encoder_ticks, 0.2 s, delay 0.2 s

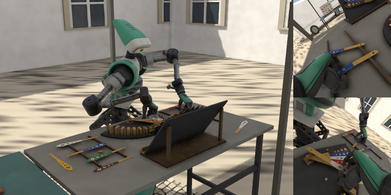R joints -38 45 57 132 107 -98 -56, 236 -343 65, -16 8 -98, 34 94 2, 9, tips 18 30 106, 18 63 109, 6 44 68, -10 41 61, -22 40 55. L joints 111 30 -119 116 53 -36 72, 440 -47 5, -9 -14 -99, -78 62 -1, 17, tips 17 -24 107, 17 -69 108, 6 -43 74, -10 -40 66, -21 -39 59. Torso joints 204. Base. Camera 579 -2240 757, -17 94 -28, 98 17 -1
1611,2561,2699,3551,3269,928,1415,9,18,30,106,18,63,109,6,44,68,-10,41,61,-22,40,55,3311,2395,688,3367,2649,1642,2866,17,17,-24,107,17,-69,108,6,-43,74,-10,-40,66,-21,-39,59,204,0,0,2048

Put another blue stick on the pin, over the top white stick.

1611,2561,2699,3551,3269,928,1415,5,18,31,106,18,60,107,6,44,68,-10,40,61,-21,40,55,3312,2395,689,3367,2651,1641,2865,7,18,-29,107,19,-59,108,6,-43,73,-10,-40,65,-21,-39,60,204,0,0,2048
